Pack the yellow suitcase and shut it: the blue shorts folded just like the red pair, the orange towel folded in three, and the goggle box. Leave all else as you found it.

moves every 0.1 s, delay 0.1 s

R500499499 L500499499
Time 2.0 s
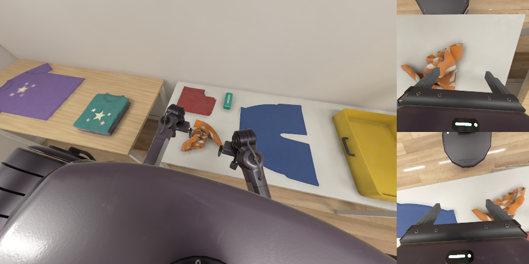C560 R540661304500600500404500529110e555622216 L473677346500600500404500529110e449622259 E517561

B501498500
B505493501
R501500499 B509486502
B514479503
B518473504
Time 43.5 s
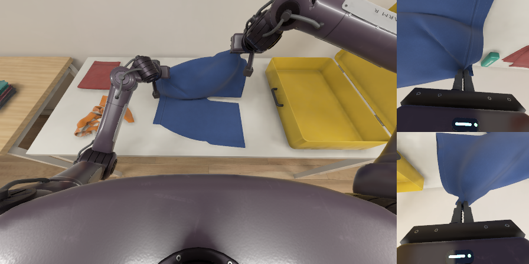C562 R540578385500566575400500500004e603534295 L455609390500567575400500501002e418605277 E500562

hold
R500499499
hold
R500499499
hold
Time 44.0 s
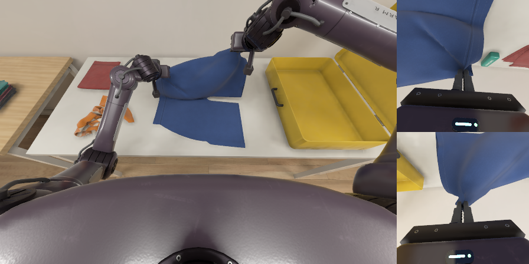C562 R540578386500566575400500500004e603534295 L455609390500567575400500501002e418605277 E500562

hold
hold
hold
hold
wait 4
Re498510504
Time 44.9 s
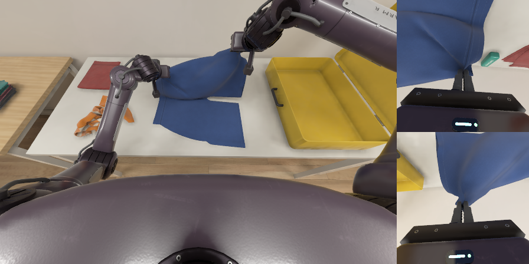C562 R540578386500566575400500500004e603534295 L455609390500567575400500500002e418605277 E500562

Re498519505
Re497524506
Re495525506 Le500497503
Re495524505
Re493524505 Le499497503
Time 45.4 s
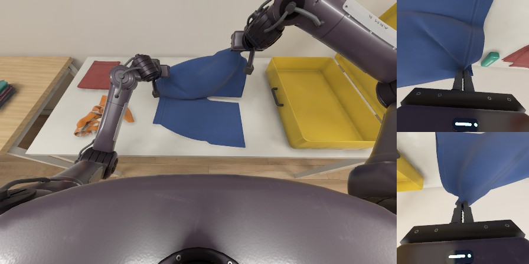C562 R540578386500566575400500500004e602546297 L455608390500567574400500500002e418606277 E500562

Re491526505
R500499498500501500500e491524505
Re491522504
L499499499
Re496506502
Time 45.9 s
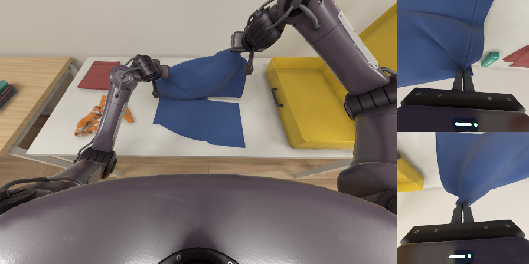C562 R540578386500567575400500500004e599557299 L455609390500567575400500501002e417605277 E500562

hold
hold
R500498499
hold
hold
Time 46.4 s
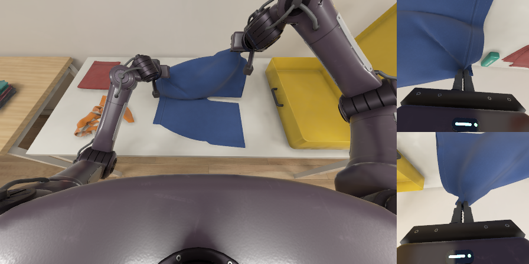C562 R540578386501567575400500501004e598558299 L455609390500567575400500501002e417605277 E500562

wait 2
Re500498499 Le498494501
R500500499e501496498 L500500499e495489499
Re502495497 Le493485498
R500500498e502494496 Le492483498
Re503493496 Le492481498
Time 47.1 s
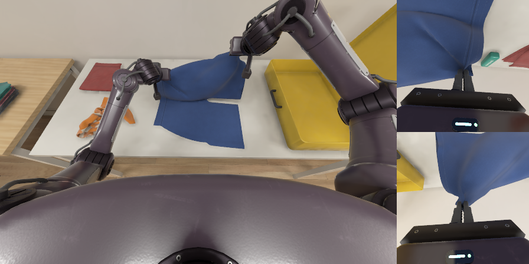C562 R540583386501567575400500501004e600560298 L455614390500567574400499500002e414605276 E500562

Re503491496 Le492480497
Re503490495 Le492478498
Re503490495 Le493478498
Re503489495 Le494478498
Re503488495 Le496478499
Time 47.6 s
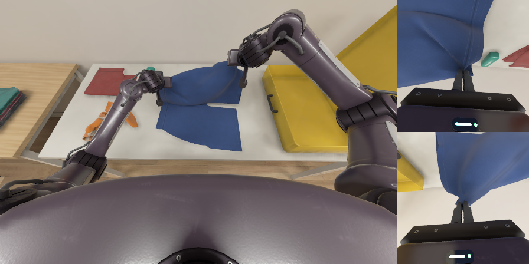C562 R540594386501567575400500501004e602565295 L455624390500567574400499500002e410604273 E500562

Re503488495 Le497478499
Re502487495 Le497478500
Re502488496 L500499498e498480500
Re502489497 Le500483501
R500498499e501491498 Le501487501
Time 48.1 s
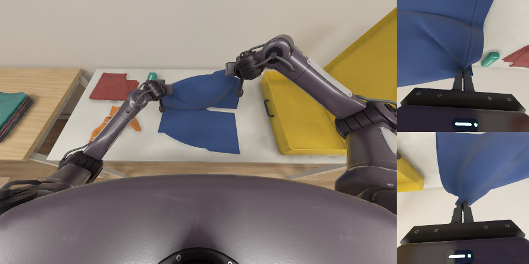C562 R540604386501567575400500501004e603568292 L455635390500567574400499500002e408603272 E500562

Re500493498 Le502489502
R500498498 L500498499
Re500496500 Le502495502
hold
hold
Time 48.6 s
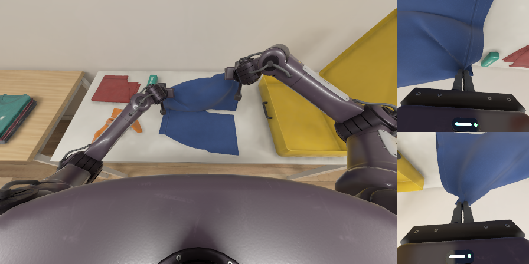C562 R540608386501566575400500500004e604570291 L455639390500567574400500501002e408603271 E500562

hold
hold
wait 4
R500499496 L499500497
R501500493 L499501495
R501501489 L498502493
